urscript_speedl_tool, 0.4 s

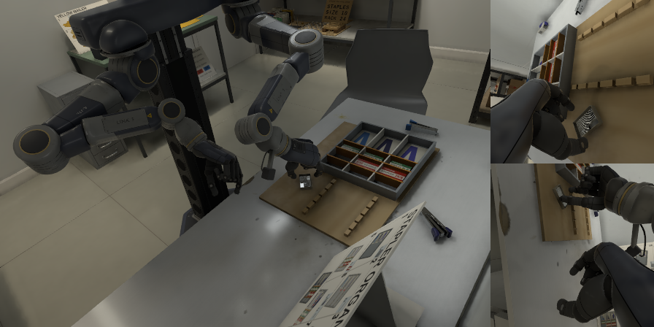R -143 567 631, -4 87 -50, 100 0 -7, 26, tips 15 18 125, 15 75 126, 6 44 74, -10 40 66, -22 39 60. L 71 606 698, 2 94 34, -100 0 7, 30, tips 15 -16 125, 15 -78 126, 6 -43 75, -10 -40 66, -21 -39 60. Base. Camera 1397, -10 61 79, 99 16 0

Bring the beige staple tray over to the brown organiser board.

speedl(in_tool([-0.034, -0.032, 0.018, 0.00, 0.00, 0.00]), a=5) # right
rq_move(184) # right
set_thumb([0.000, 0.000, 0.000]) # right
set_index([0.000, 0.000, 0.000]) # right
set_middle([0.000, 0.000, 0.000]) # right
set_ring([0.000, 0.000, 0.000]) # right
set_little([0.000, 0.000, 0.000]) # right
speedl(in_tool([0.011, 0.000, 0.037, 0.00, -0.01, 0.00]), a=5) # left
rq_move(203) # left
set_thumb([0.000, -0.017, 0.000]) # left
set_index([0.000, 0.016, 0.000]) # left
set_middle([0.000, 0.000, 0.000]) # left
set_ring([0.000, 0.000, 0.000]) # left
set_little([0.000, 0.000, 0.000]) # left
set_base([0.000, 0.000, 0.000])
